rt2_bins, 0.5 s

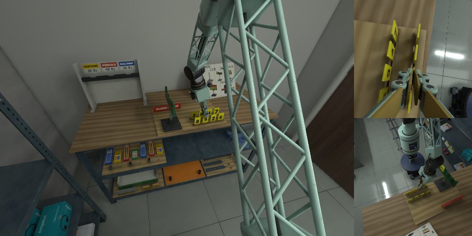R 800 -191 97, 1 -33 -95, -100 -3 0, 4. Base. Camera 65 190 710, 76 -18 -63, -23 -97 0

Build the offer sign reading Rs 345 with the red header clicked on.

0 130 134 200 126 128 179 255 128 128 128
